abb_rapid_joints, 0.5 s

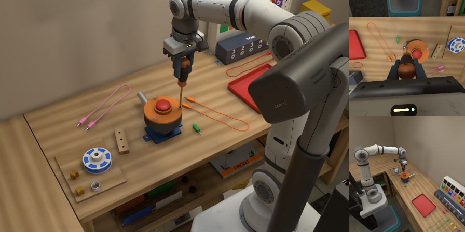R joints -4 3 108 0 69 0, 475 29 1120, 1 0 -100, -8 100 0, 31. Torso joints 469. Base. Camera -334 593 1920, 59 -39 -71, -53 -84 2
MoveAbsJ [-4.0,2.6,107.9,-0.2,69.2,-0.3], vmax, fine, tool0;
g_MoveTo 31.5;
Set_torso [469.4];
Set_base [0.0,0.0,0.0];

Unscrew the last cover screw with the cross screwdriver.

MoveAbsJ [-3.4,3.0,107.9,0.0,68.8,-68.7], vmax, fine, tool0;
g_MoveTo 21.9;
Set_base [0.1,-0.1,0.0];
